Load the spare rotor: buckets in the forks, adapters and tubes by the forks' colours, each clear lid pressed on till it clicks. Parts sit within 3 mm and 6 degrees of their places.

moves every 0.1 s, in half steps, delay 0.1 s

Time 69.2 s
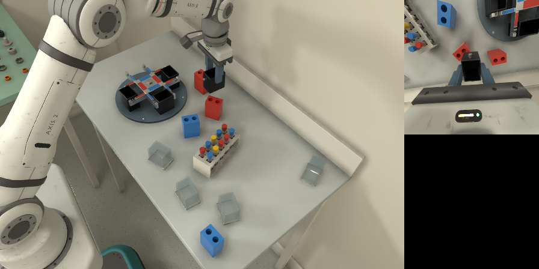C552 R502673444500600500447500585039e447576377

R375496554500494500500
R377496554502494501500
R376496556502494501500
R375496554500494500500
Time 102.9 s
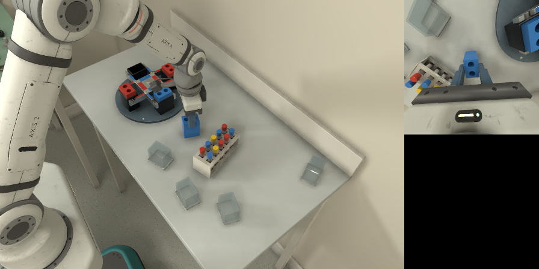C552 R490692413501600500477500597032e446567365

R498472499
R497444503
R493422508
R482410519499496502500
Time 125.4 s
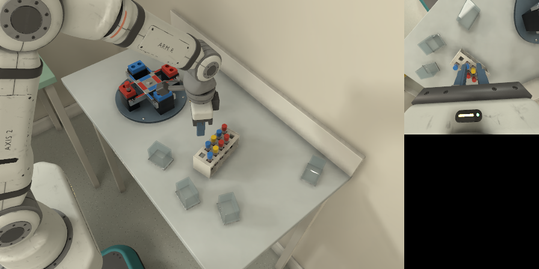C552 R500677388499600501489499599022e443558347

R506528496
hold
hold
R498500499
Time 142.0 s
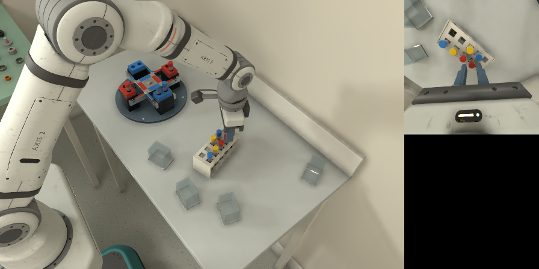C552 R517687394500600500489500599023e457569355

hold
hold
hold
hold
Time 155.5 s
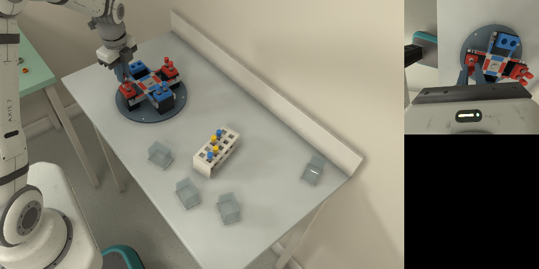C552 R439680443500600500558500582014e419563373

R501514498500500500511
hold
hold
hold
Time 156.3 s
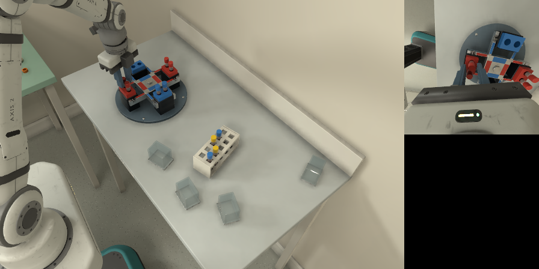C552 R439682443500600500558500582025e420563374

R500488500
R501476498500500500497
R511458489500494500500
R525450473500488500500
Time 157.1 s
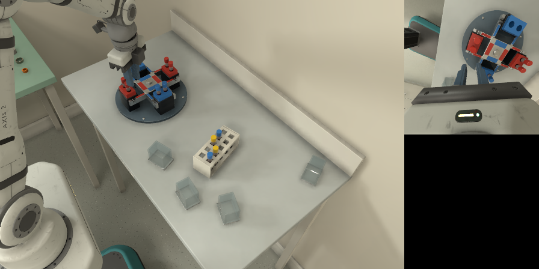C552 R453672429500600500536500593022e423557361

R590504412500454500500
R591504410498454499500
R591504410499454497500
R589504410499454497500
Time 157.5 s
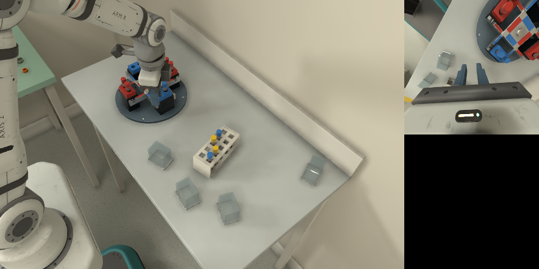C552 R472672411499600501504500600022e429555352

R591504410499454497500
R591504410498454499500
R589506410498454499500
R586508413498456499500
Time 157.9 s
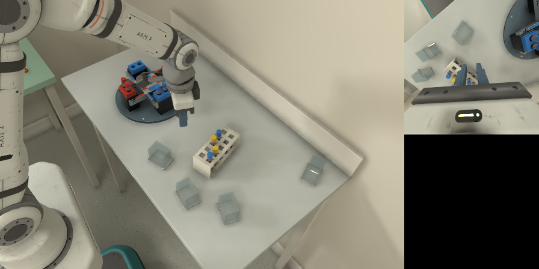C552 R490673392499600500472499596022e435555346

R578514422499460497500
R567524435499468497500
R545534459498480499500
R522538482498490499500
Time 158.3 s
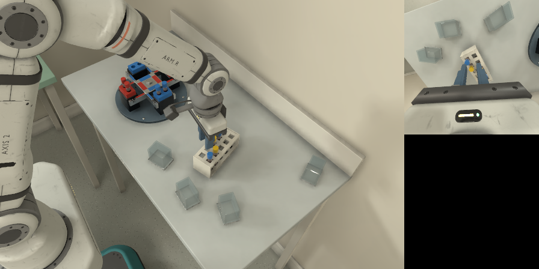C552 R503678379500600500451500587022e443557343

R506528496
hold
R500502500
hold
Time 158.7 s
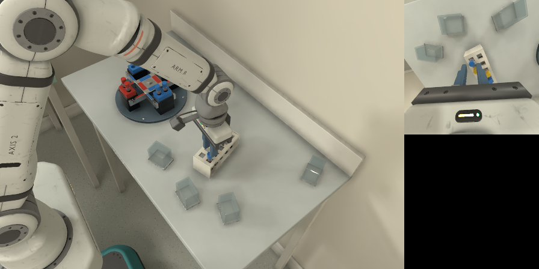C552 R504681378500600500449500586022e446558344

hold
hold
R500506500
R500514500
R500526500
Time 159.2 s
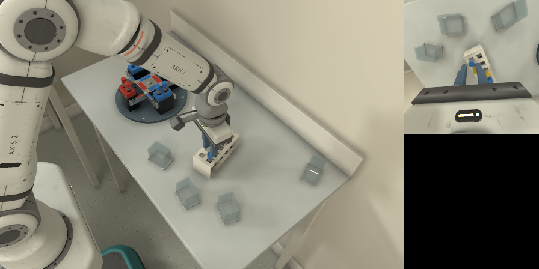C552 R504682378500600500449500586022e447559345

R500532500
R499530502
R499520502502500501486
R500508500
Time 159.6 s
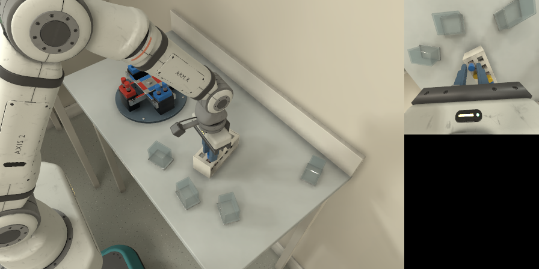C552 R504688379500600500449500586022e450561347

R501500498
hold
hold
hold
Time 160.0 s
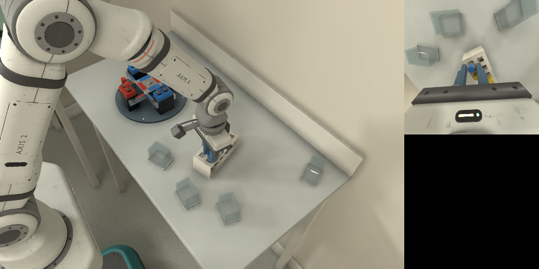C552 R504689379500600500450499586022e450561347

hold
hold
hold
R498488499
R498472499
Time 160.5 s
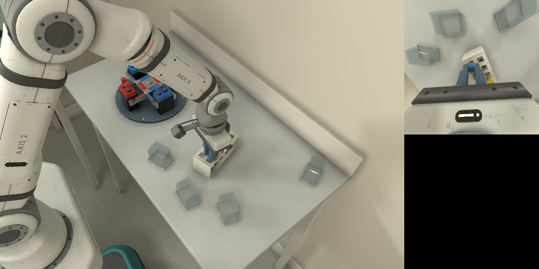C552 R504689379500600500450499586014e449561346

R500448500
R500428500
R497416501
R494412504
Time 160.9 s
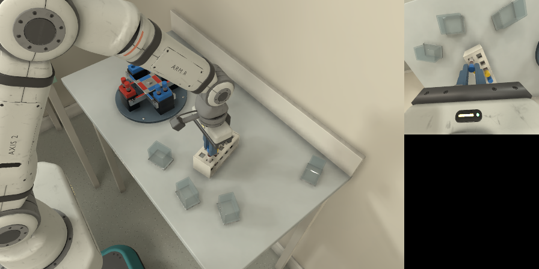C552 R504677379500600500450499586014e442556342

R484412520
R473416539
R454436566
R438462586
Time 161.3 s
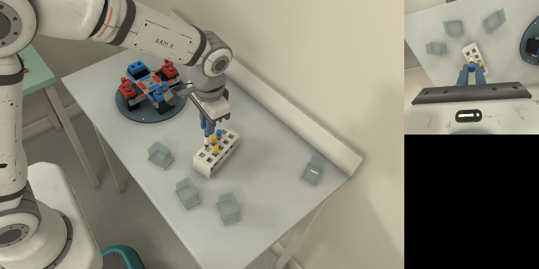C552 R500659384500600500450500586014e433553340

R431484600
R427494605
R424500606
R423502608
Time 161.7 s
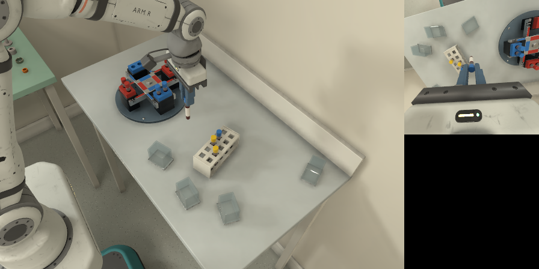C552 R486656404500600500450500586014e428553347

R423502608
R426500607
R424500606
R424502606
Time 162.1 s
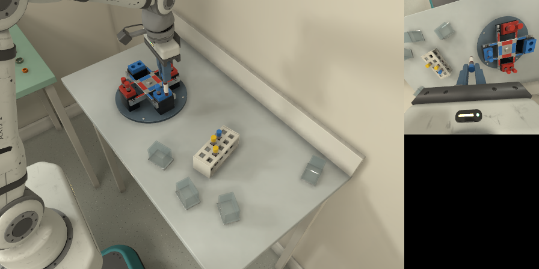C552 R470656426500600500450500586014e426556357

R424502606
R426502607
R427502605
R430506602
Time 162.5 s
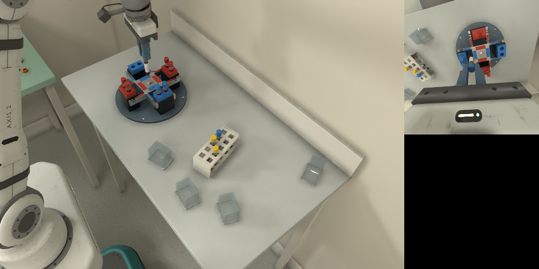C552 R455656448500600500450500586014e423562370

R437518589
R447532572
R468542546
R485542522
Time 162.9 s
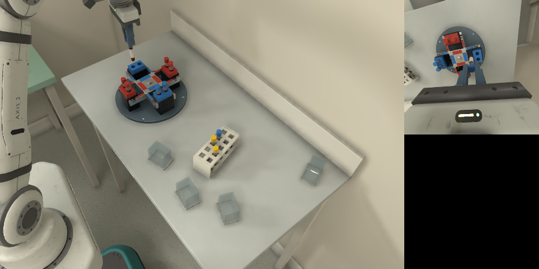C552 R442661466500600500450500586014e420569382

R498530506
R500516500
R500508500
hold
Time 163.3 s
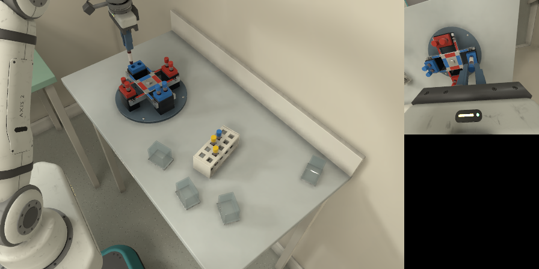C552 R442666467500600500450500586014e421571384

hold
hold
R502506501
R504514501
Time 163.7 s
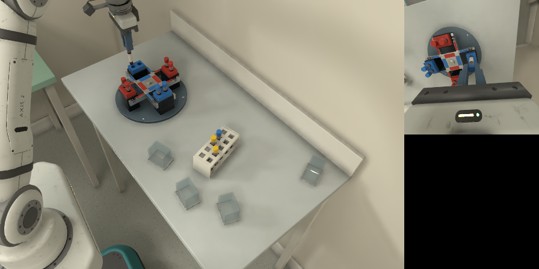C552 R442667467500600500450500586014e421571384

R502520501
R500524500
R500534500
R500544500
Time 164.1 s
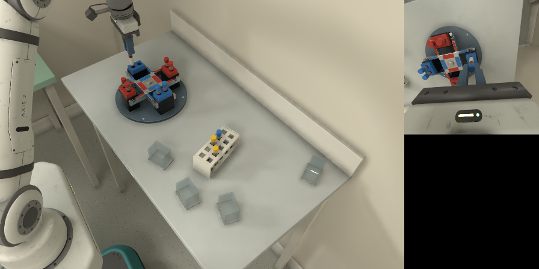C552 R442672467500600500450500586014e421573386

R500548500
R497542501
R497528501
R500514500500498500511
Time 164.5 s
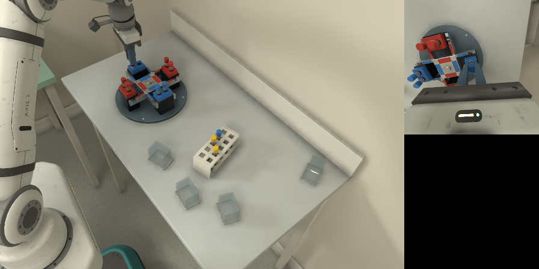C552 R442681468500600500450500586014e422576389

R500504500
R500500500500500500500
hold
hold
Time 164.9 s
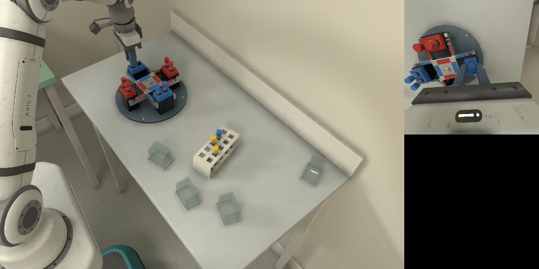C552 R442682468500600500449500586025e422576389

hold
R500488500
R501472496
R514454484500500500497
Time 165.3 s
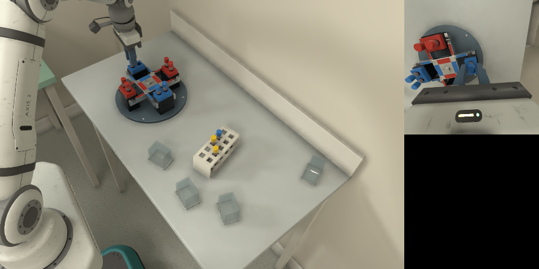C552 R442679468500600500449500586025e422575388

R532448467
R558462443
R576482422
R589496410
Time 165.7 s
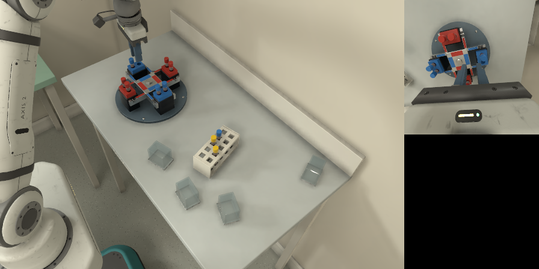C552 R452672457500600500449500586022e425568379

R594502407
R595504405
R595504405
R593504405
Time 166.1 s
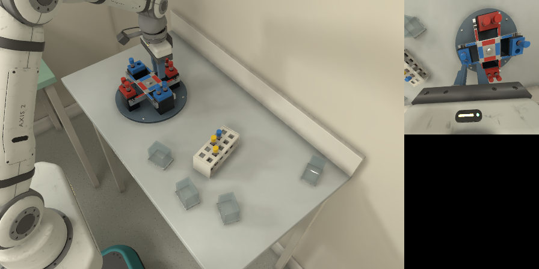C552 R472672437499600500449499586022e433564369

R593502406
R593504406
R595504405
R594504407
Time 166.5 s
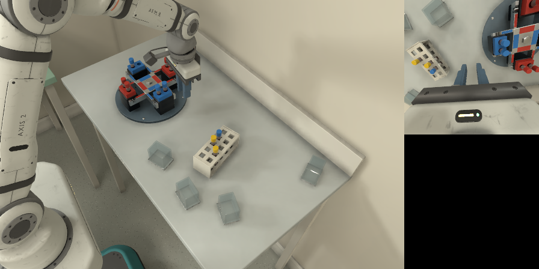C552 R491673418499600500449499586022e440562360

R592506408
R582514418
R569522430
R545534455499500497500
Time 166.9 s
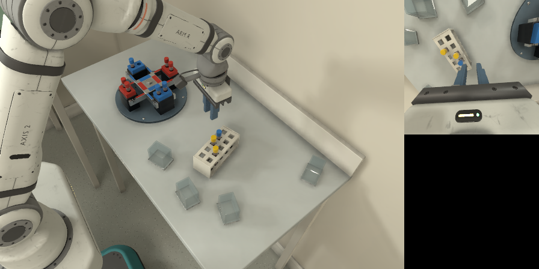C552 R508676401499600500449499586022e448563354

R523538479
R507528494
R501512498
hold
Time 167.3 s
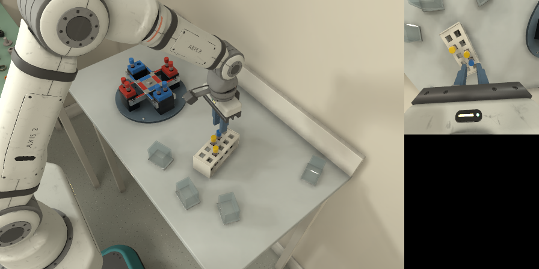C552 R511681398500600500449500586022e452565354

hold
hold
R500506500
R499514497
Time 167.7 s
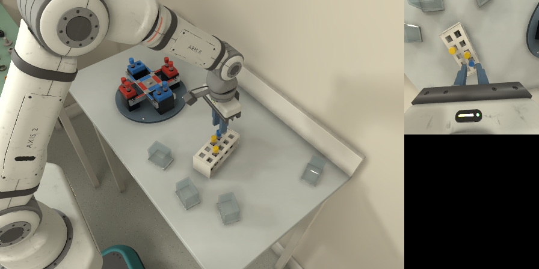C552 R511682398500600500449500586022e452565355

R499526497
R499534497
R499530497
R501522498500500500486
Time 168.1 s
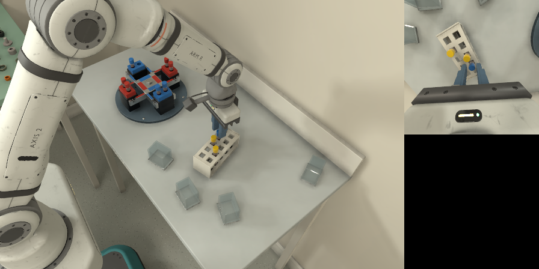C552 R511688397500600500449500586022e454567356

hold
R500500500
hold
hold
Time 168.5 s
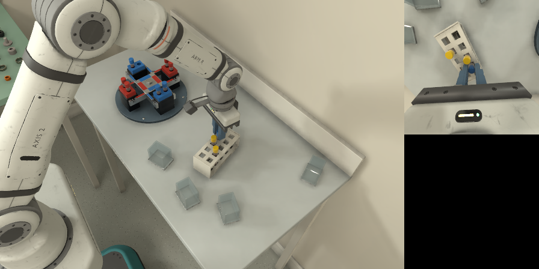C552 R511689397500600500449500586015e454568356

hold
hold
hold
R500488500
R500472500
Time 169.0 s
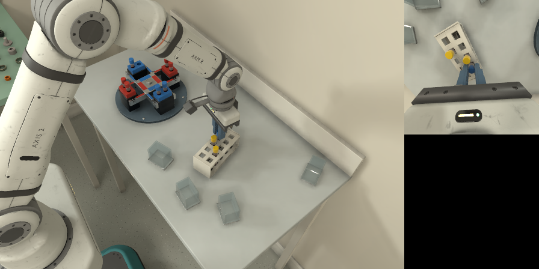C552 R511688397500600500449500586014e454567356

R498446499
R498428499
R497412501
R493408506
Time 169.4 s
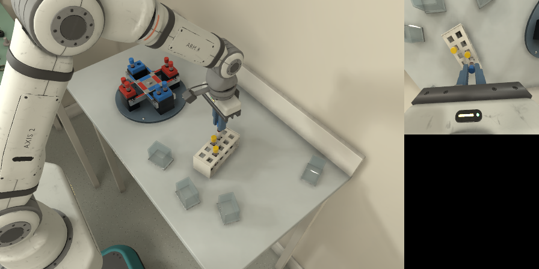C552 R511674397500600500449500586014e448562352

R482410521
R466416539
R445440563
R429464582
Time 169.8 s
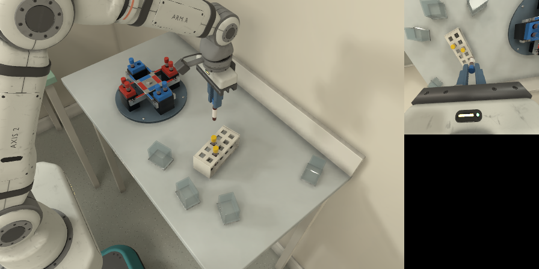C552 R504658405501600500449500586014e440558351

R417486595
R414494598
R414500600
R414500600
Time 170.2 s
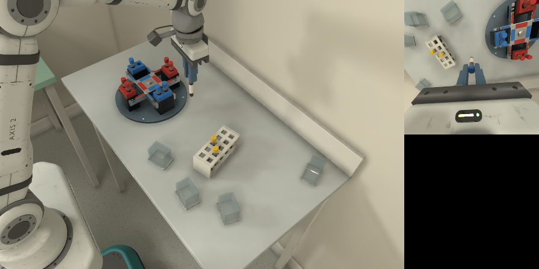C552 R487656425501600499449501586014e434559358

R414500600
R412500599
R412500599
R414500600
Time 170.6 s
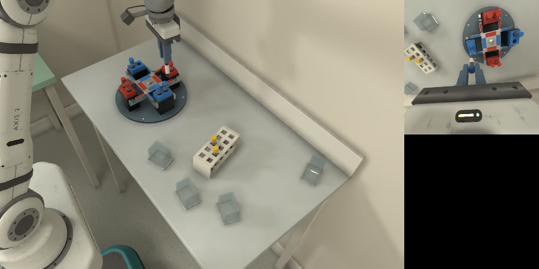C552 R469656446501600499449501586014e429562369

R414502598501500503500
R417506595
R428518584
R440530569
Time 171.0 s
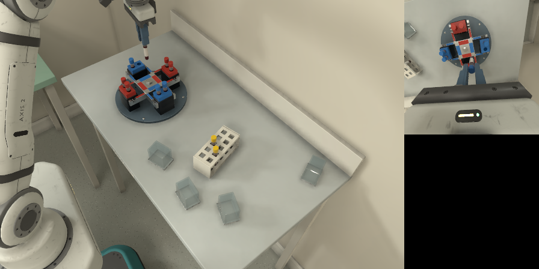C552 R452657465500600499449501586014e425570381

R462540544
R482542521
R496532505
R499518502
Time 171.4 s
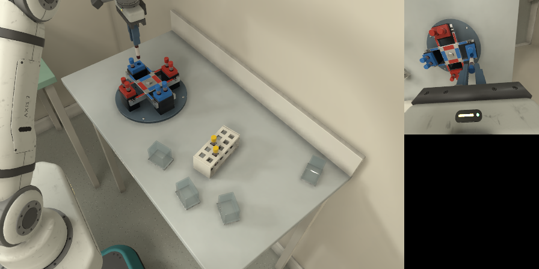C552 R447665471500600500449500586014e423574387

hold
R501504498
R501502498
hold
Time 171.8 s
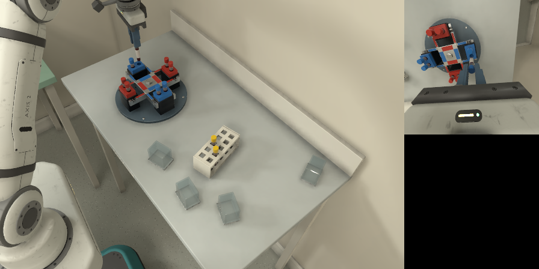C552 R447667471500600500449500586014e423575387

hold
R498506499
R497512497
R497520497
R499524497
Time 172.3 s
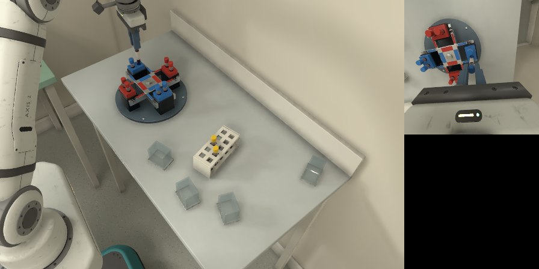C552 R446669471500600500449500586014e423575388

R498536499
R499544502
R499548502
R500544500
